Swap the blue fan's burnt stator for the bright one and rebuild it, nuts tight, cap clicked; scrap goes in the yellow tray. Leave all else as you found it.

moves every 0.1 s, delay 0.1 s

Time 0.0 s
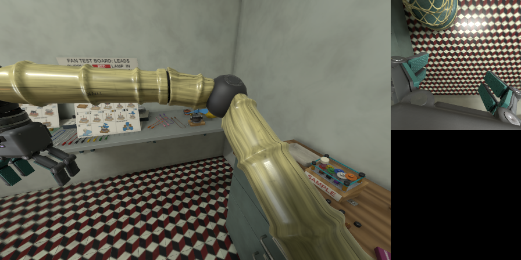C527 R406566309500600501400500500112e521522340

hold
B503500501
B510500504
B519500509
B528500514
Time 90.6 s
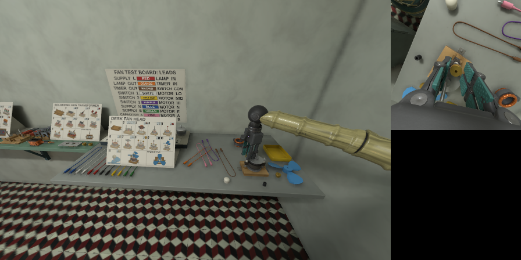C527 R574612393500600501485499599032e658563309

R499499500500551500500e500498500
R500499500500551500500
R500500499500552500500
R499500500500552500500e500497499
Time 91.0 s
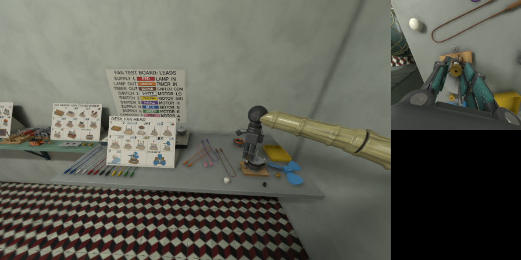C527 R574612393500600501566500575032e658562309

R499499500500552500500
R499500500500552500500
R499499500500551500500e500497499
R499499499500551500500
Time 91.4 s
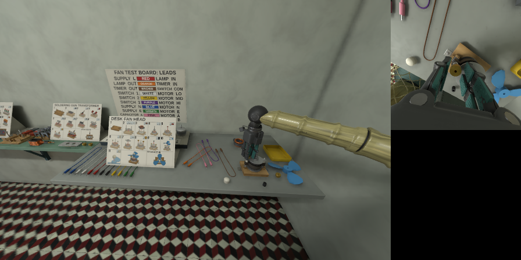C527 R574612393500600501599500517032e658560308

R500500500500552500500
R500500500500552500500e499496500
R499499500500552500500
R499500500500552500500
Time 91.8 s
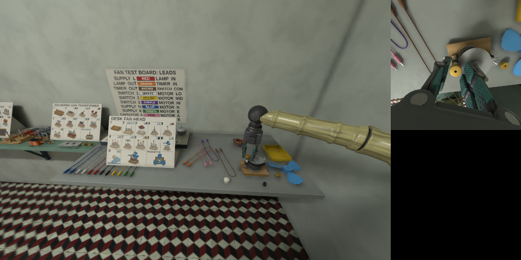C527 R574612393500600501583501444032e658558308

R499499500500551500500e499496500
R499499499500551500500
R499499500500543500488
R499499500500526500500
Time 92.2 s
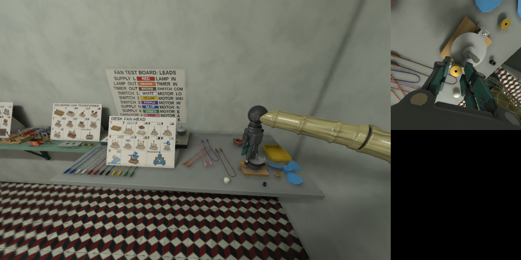C527 R573612393500600501512501401031e658556308

R499500500500511500500
hold
R500500499500501500500
R500500499500500500496
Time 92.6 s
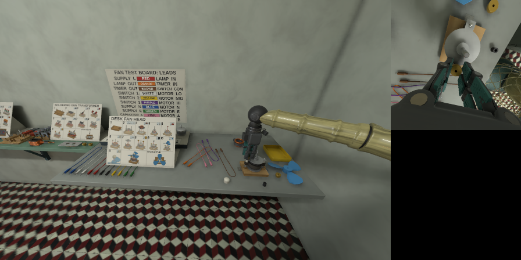C527 R573612393500600501496501400023e658555308

hold
hold
hold
R499500500500478499500e500505502
R500500500500457499500
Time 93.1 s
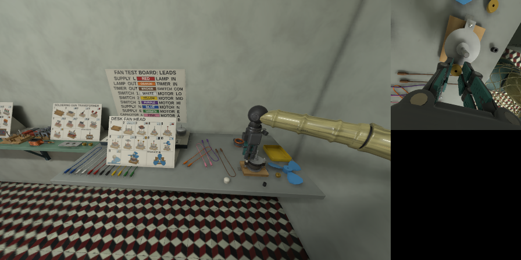C527 R573612393500600501499501400023e658555307

R500500500500448500500
R500500500500448500500
R500500500500448500500e501507501
R500500500500448500500
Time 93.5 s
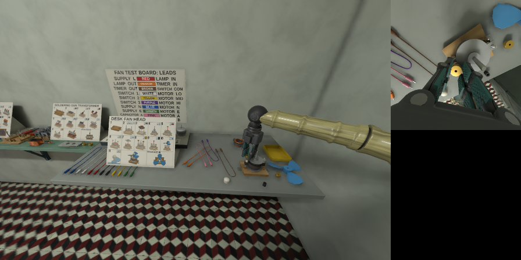C527 R573612393500600501568501427023e658557308

R500500500500447500500
R500500500500447500500e501507501
R500500500500448500500
R500500500500448500500
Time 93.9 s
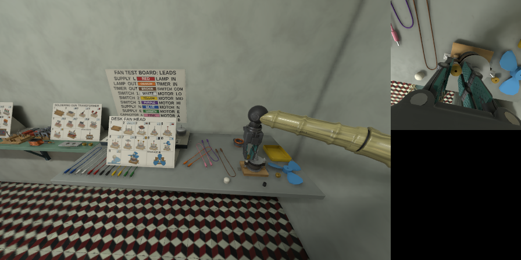C527 R574612393500600501600500496023e658560308

R500500500500448500500
R500500500500448500500e501505500
R500500500500448500500
R500500500500447500500
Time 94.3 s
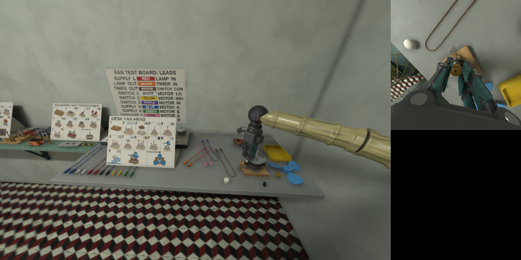C527 R574612393500600500574500567023e658561309

R500500500501447500500e501505500
R500500500500448500500
R500500500500448500500
R500500500500448499500e500506502
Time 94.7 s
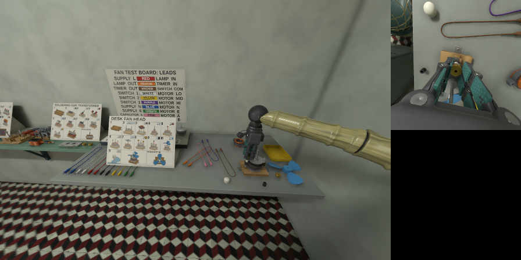C527 R574611393499600501495499600023e659563309

R499500499500448499500
R499500499500448500500
R499500499500447500500
R499500500500447500500e500505501
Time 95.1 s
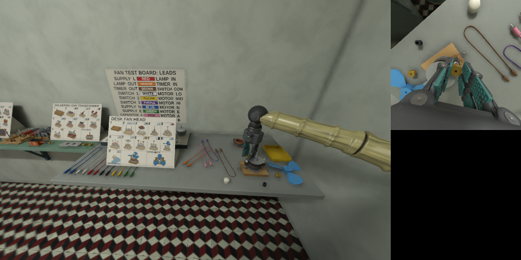C527 R574612393500600501426499568023e659565309

R499500500500448500500
R499500499500448500500
R500500499500448500500e501506500
R500500499500448500500
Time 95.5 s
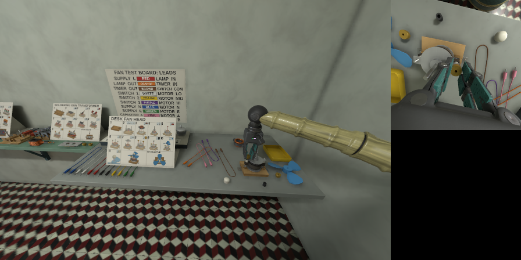C527 R574612393500600501400500497023e659567310

R500500499500447500500
R500500500500457500500
R500501500500478500500
hold
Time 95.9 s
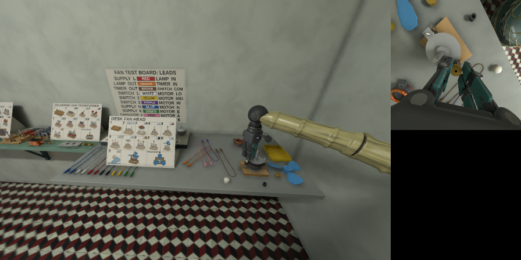C527 R574612393500600501418500442023e659568310

hold
R500500500500500500500
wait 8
R500500500500520500510
R500500499500540500509
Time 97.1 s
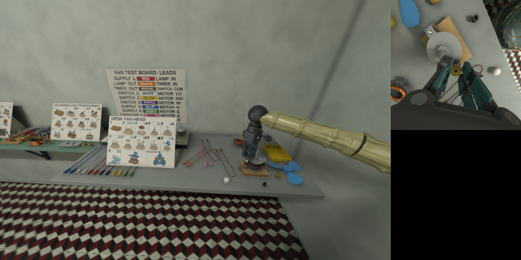C527 R574612393500600501419500441023e659567310

R500500499500548500500e500497499
R499500499500550500500
R499500500500551500500
R499499500500552500500e500498500
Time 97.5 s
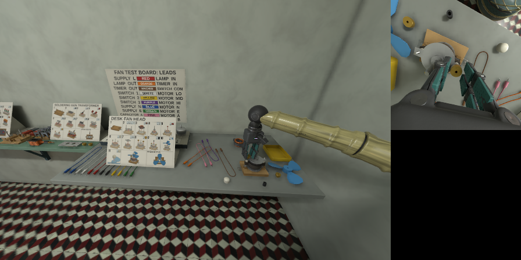C527 R574612393500600501401500513032e659565309

R499499500500552500500
R500500500500552500500
R500499500500552500500
R500499499500551500500e500497499
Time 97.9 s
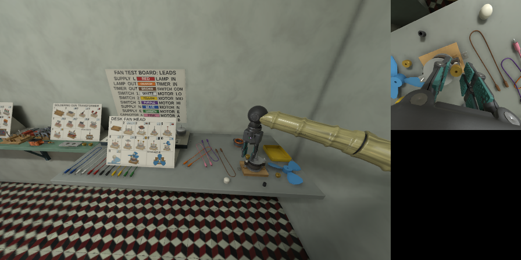C527 R574612393500600501431499572032e658564309

R500500499500551500500
R500500500500552500500e500500500
R499499500500552500500
R499500500500552500500
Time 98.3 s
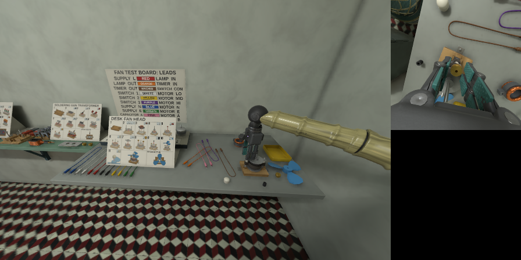C527 R574612393500600500511500599032e658563309

R499499500500552500500
R500499499500551500500e500497499
R499499500501551500500
R499500500501552500500
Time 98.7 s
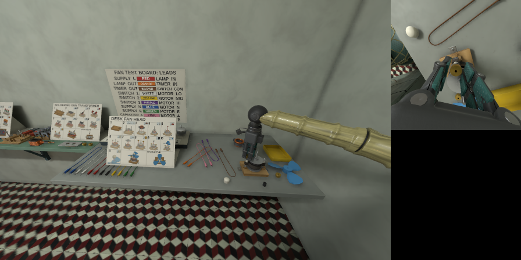C527 R574612393500600500577500564032e658561308

R499499500500552500500e500496499
R499499499500552500500
R500500500500552500500
R500500500500551500500e500497499
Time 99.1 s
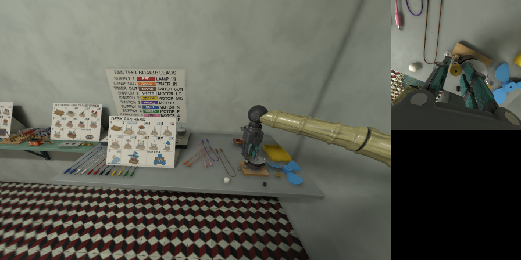C527 R574612393500600501600500502032e658559308

R499499500500551500500
R499500500500552500500
R499500500500552500500e500496499
R499500499500552500500
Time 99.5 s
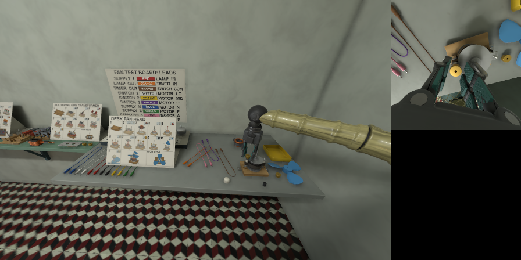C527 R574612393500600501573500432032e658557308

R499499500500552500500
R499499500500546500488e500496499
R499500500500529500500
R500500500500513500500
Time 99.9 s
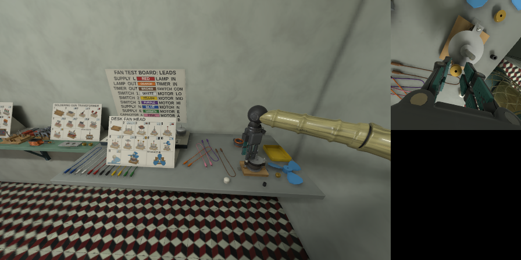C527 R573612393500600500507500400026e657555308

R500500499500504500500
hold
R500500499500500500496
hold
R499500500500494500500
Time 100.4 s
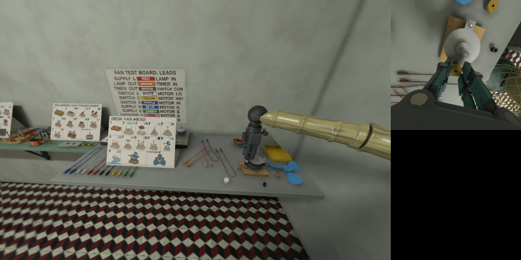C527 R573612393500600501495501400023e658555308

R500500500500474500500
R500500499500456500500
R500500499500449500500e501507501
R500500500500447500500
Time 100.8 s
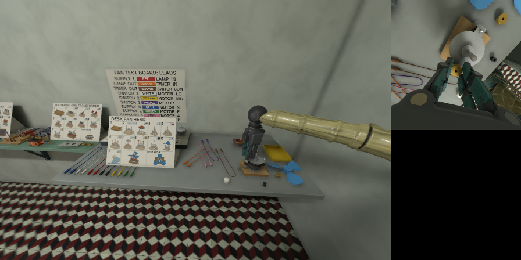C527 R573612393500600501539501408023e658556308

R500500500500447500500
R500500500501448500500e501505500
R500500500501448500500
R500500500500448500500e501507501
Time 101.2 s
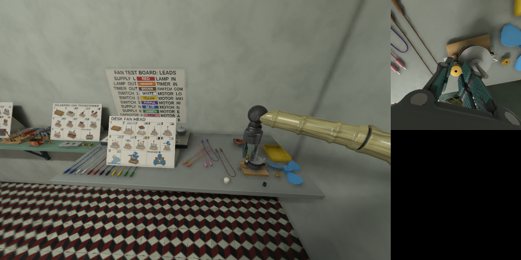C527 R574612393500600501588501453023e658558308

R500500500500448500500
R500500500500448500500
R500500500500448500500
R500500500500447500500e501507501
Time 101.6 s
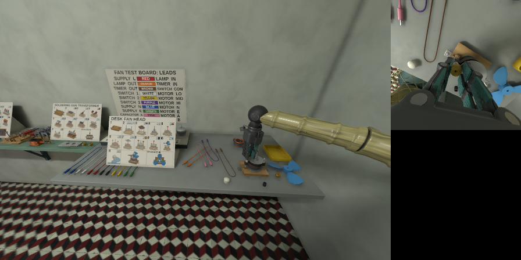C527 R574612393500600501593500538023e658560308

R500500500500447500500
R500500500500448500500
R500500500500448500500
R500500500500448500500e501505500
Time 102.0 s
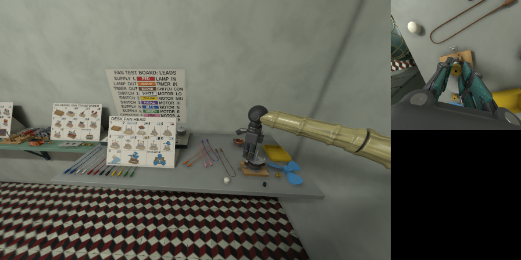C527 R574612393500600500548500588023e658562309

R500500500500448500500
R499500500500448500500
R499500499501447500500e501505500
R499500499501447500500
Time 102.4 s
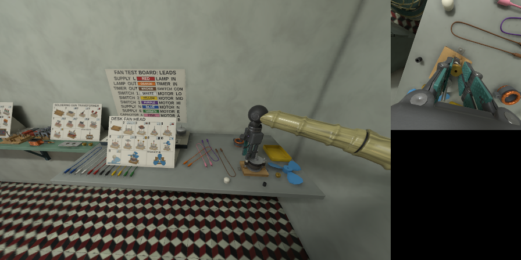C527 R574612393500600500473500596023e658563309

R500500500500448500500
R499500500500448499500e500507502
R499500499500448499500
R499500499500448500500
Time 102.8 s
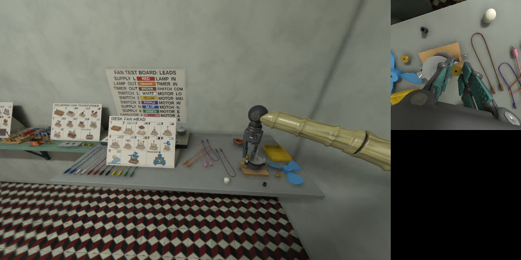C527 R574612393500600501413499549023e659565309

R499500500500448500500
R499499500500447500500
R500498500500448500500e500505501
R500498500500461500500
